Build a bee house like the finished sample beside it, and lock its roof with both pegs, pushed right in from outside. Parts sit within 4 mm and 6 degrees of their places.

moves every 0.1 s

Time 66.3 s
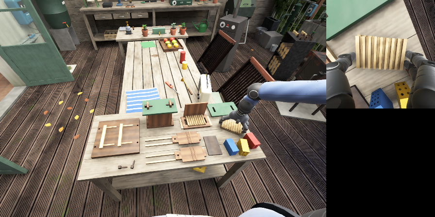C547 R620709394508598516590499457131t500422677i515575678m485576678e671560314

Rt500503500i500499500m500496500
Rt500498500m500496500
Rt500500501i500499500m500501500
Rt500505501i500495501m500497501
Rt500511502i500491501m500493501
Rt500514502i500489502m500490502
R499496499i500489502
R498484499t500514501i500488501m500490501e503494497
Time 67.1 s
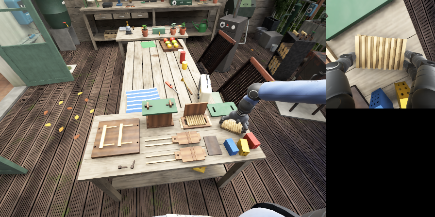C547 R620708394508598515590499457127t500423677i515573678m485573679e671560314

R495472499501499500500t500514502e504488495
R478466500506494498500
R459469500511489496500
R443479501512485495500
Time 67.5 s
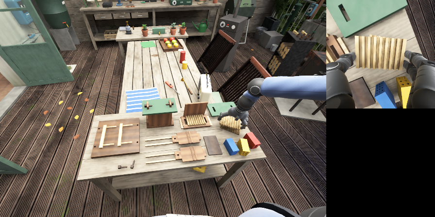C547 R611696395509597524593500464127t500423677i515572678m485572678e672555312

R435490502511483495500e483502524
R431495503505482497500e474501536
R431495503498482498500e468498542
R432494504493482500500e464497542
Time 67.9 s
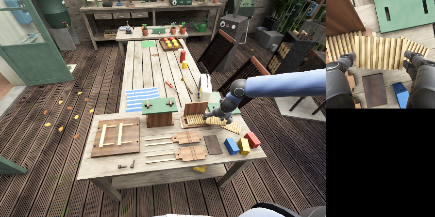C547 R584693396506594533599497489127t500423677i515572678m485572678e662554326

R433494505490483501500e459496543
R444501507488485502500e462500539
R457505512489489502500e465501533
R476510515493494501500
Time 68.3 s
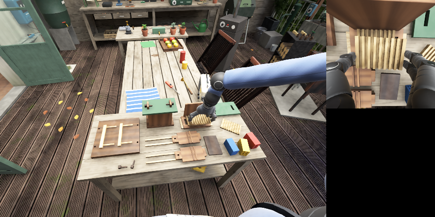C547 R561694399499598519599499510127t500423677i515572678m485572678e646554342

R490512515
R499509509
R500502502501500501500
hold
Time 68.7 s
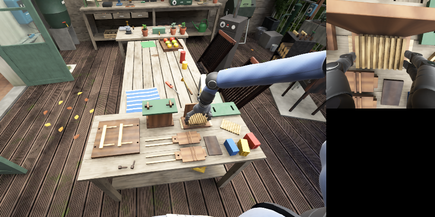C547 R559699404498599517599500512127t500423677i515572678m485572678e641556346

hold
hold
hold
hold
hold
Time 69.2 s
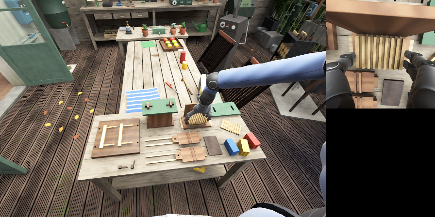C547 R559699403498599517599500512127t500423677i515572678m485572678e642556345

hold
hold
R500504504
R500510507
R500512506
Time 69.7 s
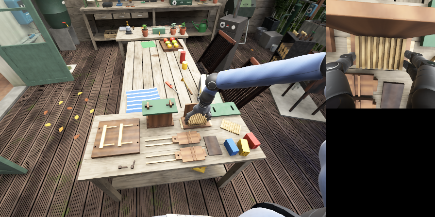C547 R559702406498599517599500512127t500423677i515572678m485572678e641558346

R500510502
R500505499
hold
hold
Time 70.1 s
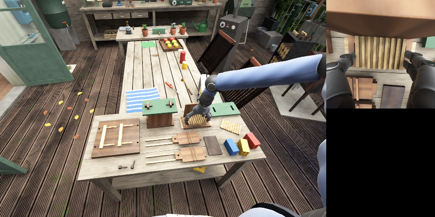C547 R559704406498598517599500512127t500423677i515572678m485572678e640559347

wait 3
Rt500507501i500495501m500495501
Rt500500501i500500501m500500501
Rt500498500i500502500m500502500
Rt500497500i500502500m500503500
Rt500497500i500503500m500503500
Rt500493500i500509500m500508500
Ri500510500m500509500
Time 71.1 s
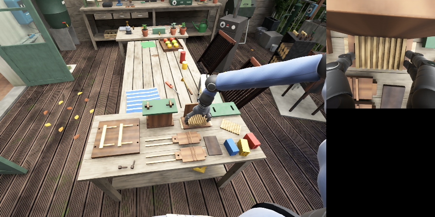C547 R559704406498598517599500512138t500418677i515578678m485578678e640559347

hold
hold
hold
hold
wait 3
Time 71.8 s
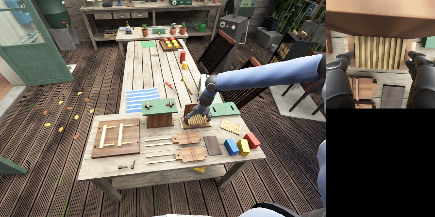C547 R559704406498598517599500512149t500413677i515585678m485585678e640559347

R500487497t500503501i500498501m500499501
R501474495501500500500t500507502i500494502m500496501
R508460493503502499500t500503501i500497501m500499501
R519456491505505499500t500506501i500495501m500496501e524478480
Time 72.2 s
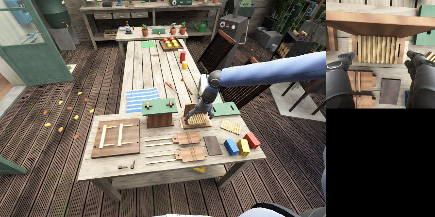C547 R562693404499598520599499510142t500418678i515581679m485583679e644555343

R534462490508510499500t500509502i500493502m500493502
R547475489509514499500t500510502i500492502m500492502
R556488488509516499500t500494498i500505498m500503498
R559498489508516500500t500490497e539505457
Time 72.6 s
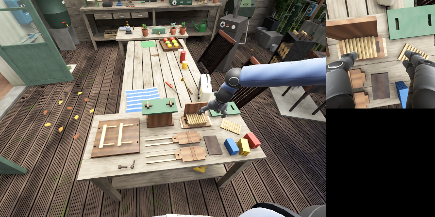C547 R582683401505595532600498490134t500422679i515578680m485579680e660550329

R559505489504516501500
R558509490498516503500
R557515490490516505500i500501500
R555518492484515506500e509505486
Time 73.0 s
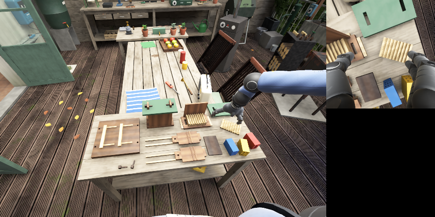C547 R606690397506597524595502468146t500415677i515584678m485583678e671553314

R547520494483513505500e501503501
R536520495485510504500e495503508
R521520497490506502500e493506510
R510517497495503501500
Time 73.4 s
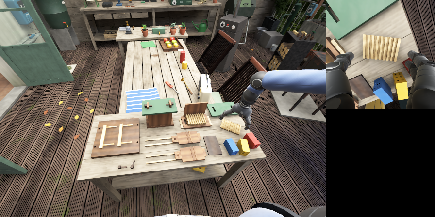C547 R619699395502600505590500456146t500415677i515584678m485583678e670554314

R502510498
hold
hold
R499498499
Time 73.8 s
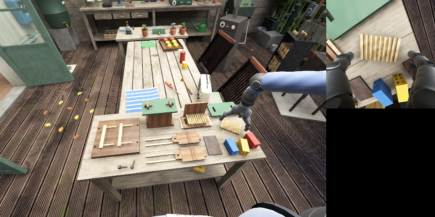C547 R620700395502600505590500455146t500415677i515584678m485583678e670555315

hold
hold
R498510500500502500500
R496522501500504500500
R496527501
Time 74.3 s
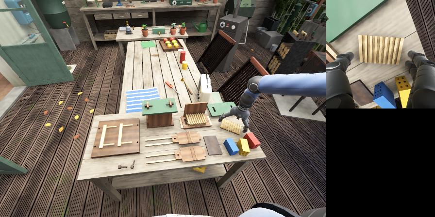C547 R619707395502600504588500453146t500415677i515584678m485583678e668557318

R498522500
R500512499
hold
hold
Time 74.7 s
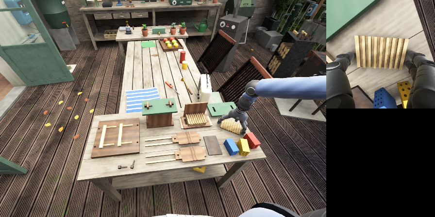C547 R619712395502600504588500452146t500415677i515584678m485583678e667560319

Rt500505500i500496500m500496500
R499499499t500506500i500495500m500495500
Ri500495500m500495500
Rt500503500i500495500m500495500
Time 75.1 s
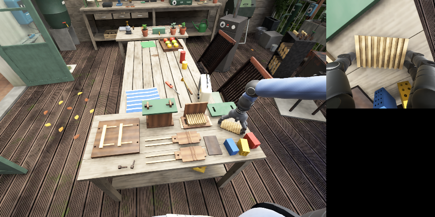C547 R619712395502600504588500452134t500421677i515577678m485578678e667561319

Ri500495500m500495500
Rt500502500i500495500m500495500
Rt500502500i500495500m500495500
Rt500498500i500501500m500495500
Rt500502501i500499501m500498501
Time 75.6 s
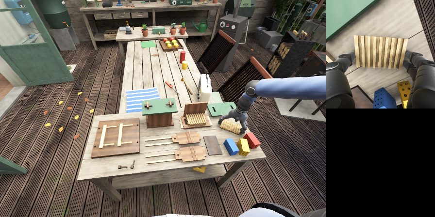C547 R619712395502600504588500452130t500421676i515574678m485573678e667561319

Rt500508502i500495501m500495501
Rt500514502i500490501m500492501
Rt500514502i500490501m500491501
R499496499t500514502i500489501m500489502
R499485499
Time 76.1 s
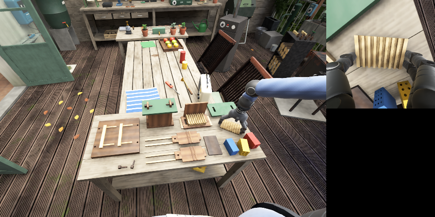C547 R619711395502600504588500452127t500423677i515573678m485573678e667560319

R496472498502499499500
R486462492506496498500m500489501e511486485
R474458484510492496500e515486480
R459462478515488494500e512490482
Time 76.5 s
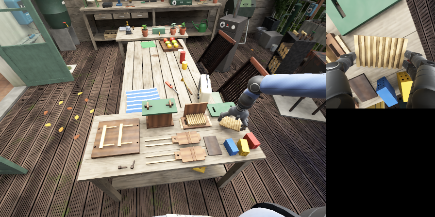C547 R612696392505599515591501460127t500423677i515572678m485572678e671555313

R448472474517485492500e506497492
R440479478512483493500e493498511
R437485486504481495500e482497529
R435491496495481498500e469495542
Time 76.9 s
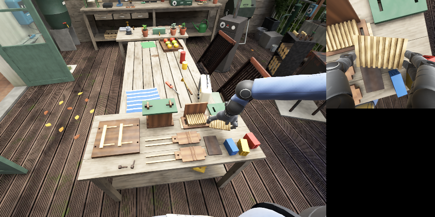C547 R588689385508595530599497484127t500423677i515572678m485572678e669554317

R435496502489481500500e462495549
R439498515485483502500e455494552
R446499527484485502500e451496550
R459504537487489502500e453500544
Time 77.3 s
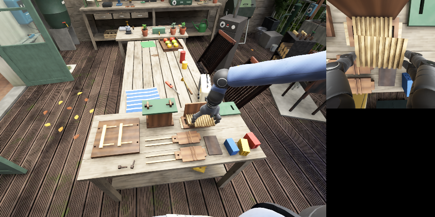C547 R564688392501599512600498508127t500423677i515572678m485572678e650549338

R473510539491493501500
R486512532495497501500
R494513519
R498507508
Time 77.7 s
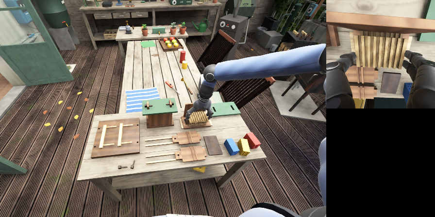C547 R559694403500600504599500513127t500423677i515572678m485572678e638552348

R499501502
hold
hold
hold
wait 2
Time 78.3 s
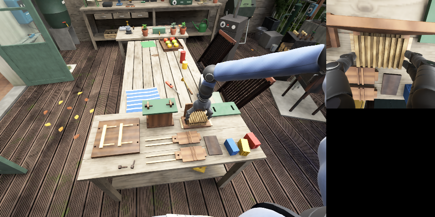C547 R559694404500600505599500512127t500423677i515572678m485572678e637553349

hold
hold
R500498499
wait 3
R500504502
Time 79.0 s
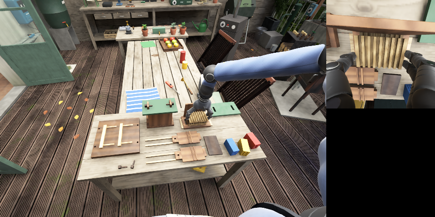C547 R559694404500600505599500512127t500423677i515572678m485572678e637553349

R500510506499499501500
R500512505
R499509502
R499504499
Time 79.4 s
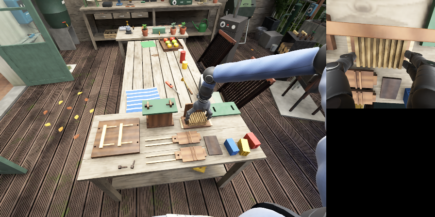C547 R559699406499600504599501513127t500423677i515572678m485572678e636556350

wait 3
R499499499
R499500499
hold
hold
R499500499t500507501i500494501m500495501
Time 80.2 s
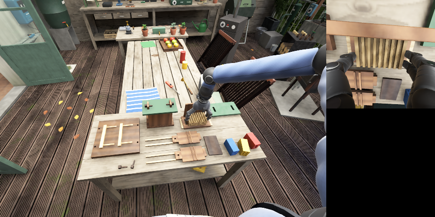C547 R559700406499600504599501513127t500423677i515573678m485572678e636556350

Rt500499500i500499500m500500501
Rt500498500i500502500m500501500
Rt500497500i500503500m500503500
Rt500497500i500504500m500504500
Rt500494500i500508500m500509500
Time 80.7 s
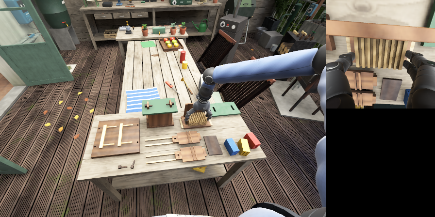C547 R559700406499600504599501513134t500419677i515576678m485575678e636556350

Rt500494500i500509500m500509500
Rt500496500
hold
hold
hold
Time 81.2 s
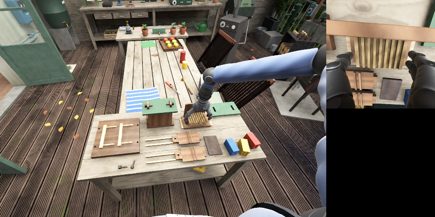C547 R559700406499600504599501513149t500413677i515585678m485585678e636556350

hold
R499493498
R499482496
R499475495
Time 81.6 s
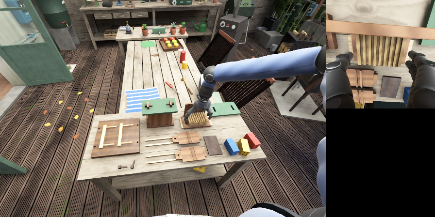C547 R559696405499600504599501513149t500413677i515585678m485585678e637555349

R499475495
R500482497e503489498
R499490498e500495500
Re499499501
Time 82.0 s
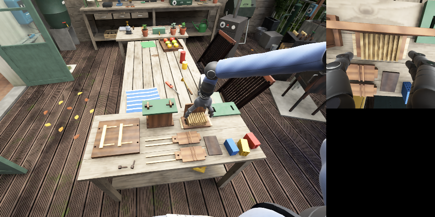C547 R559690404499600504599501513149t500413677i515585678m485585678e639551348

hold
hold
hold
hold
hold
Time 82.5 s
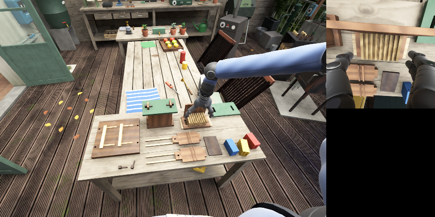C547 R559691404499600504599501513149t500413677i515585678m485585678e638551348

R500498499
hold
R499498499
hold
R498498497501501500500t500505500i500496500m500496500
R495498490503506500500t500512500i500488500m500488500
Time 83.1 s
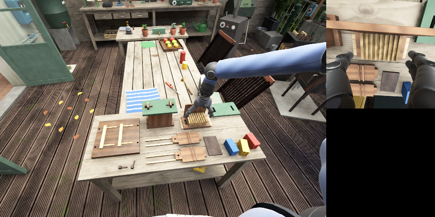C547 R559691404499600505599501513147t500414677i515584678m485584678e639551348

R490497481506512501500t500512500i500488500m500488500
R485496470509519502500t500509500i500489500m500489500
R481496461511525504500t500505500i500489500m500489500
R476497457511530506500t500504500i500488500m500488500
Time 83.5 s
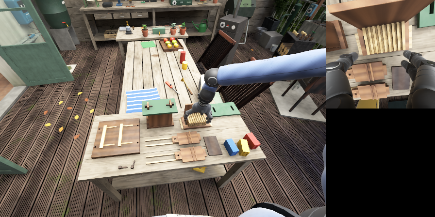C547 R554690394499599516599504487120t500427677i515569678m485569678e644554344

R472497457511532508500t500505500i500488500m500488500e504513497
R469498460508534510500t500507500i500488500m500488500e496513503
R468498465504535512500t500508500i500488500m500488500e491513506
R467499470500536512500t500509500i500488500m500488500e488517511
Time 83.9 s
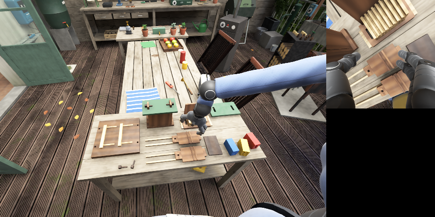C547 R542689378497596529580520444098t500434677i515555678m485555678e642559346

R466500475496537512500t500509500i500488500m500488500e481519513
R465502480493537511500t500509500i500495500m500495500e478518516
R464503488489538509500t500509500i500495500m500495500e469513520
R463507494484539506500t500509500i500496500m500496500e460510524
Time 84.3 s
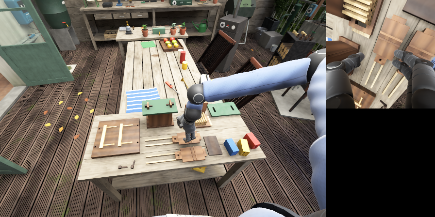C547 R528690370496597522537522410078t500445677i515545678m485545678e631565353

R464509501482536503500t500511500
R468512504482531500500t500501500i500498500m500498500
R479515503487521499500t500505499i500494499m500495499
R489516501494511499500t500501500i500499500m500499500
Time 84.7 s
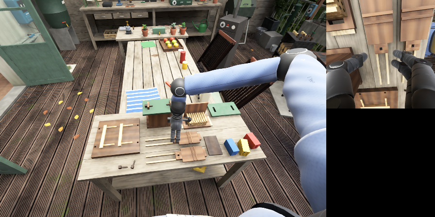C547 R516695370500600500493499400067t500452677i515541678m485541678e616570361

R497513499498504500500t500507499i500496499m500496499
Rt500503500i500502500m500502500
hold
hold
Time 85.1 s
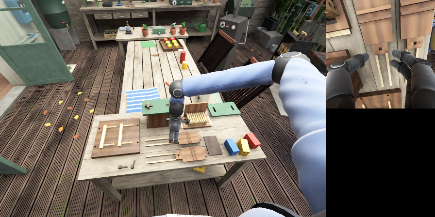C547 R515699370500600497489497401061t500457676i515540678m485540678e614573361

hold
R499499500
hold
hold
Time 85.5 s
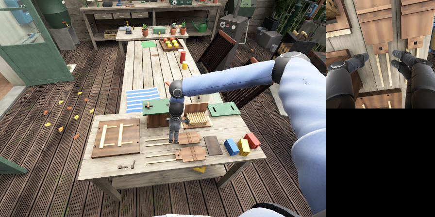C547 R515699370500600498490498401062t500457677i515541678m485541678e614573361

R499501498
R499511498
R500521498
R500526499
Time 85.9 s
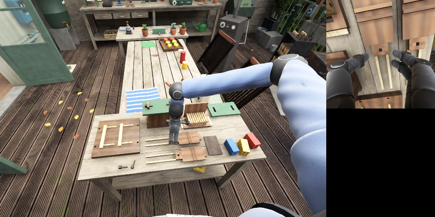C547 R515704370500600498490498401062t500457677i515541678m485541678e614576361

R499523499
R499513499
hold
hold
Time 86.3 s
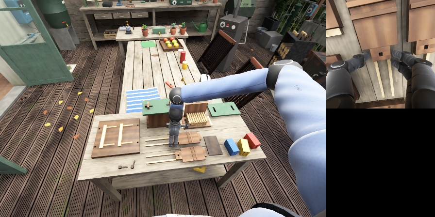C547 R515710370500600497490497401062t500457677i515541678m485541678e613580361

hold
Rt500504500i500496500m500496500
Rt500512500i500488500m500488500
Rt500512500
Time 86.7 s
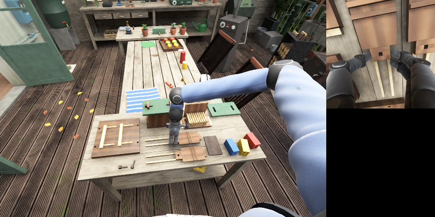C547 R515710370500600498490498401050t500463677i515535678m485536678e613580361

Rt500504500i500499500m500498500
Rt500500499i500501499m500499499
Ri500500499
Rt500506498i500494499m500494499
R499499499t500506499
